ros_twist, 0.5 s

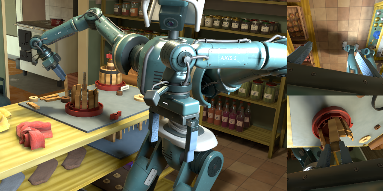R 172 -620 990, -53 25 -81, -60 -79 16, 23. L 410 430 1100, 0 0 -100, 0 -100 0, 110. Base. Camera 928 970 1446, -60 -75 -29, -79 61 6

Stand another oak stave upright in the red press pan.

right_twist: {linear: {x: -0.038, y: 0.026, z: -0.051}, angular: {x: 0.22, y: -0.14, z: 0.23}}
right_gripper: {position: 0.000}
left_twist: {linear: {x: 0.000, y: 0.000, z: 0.000}, angular: {x: 0.00, y: 0.00, z: 0.00}}
left_gripper: {position: 0.110}
cmd_vel: {linear: {x: 0.000, y: 0.000}, angular: {z: 0.000}}
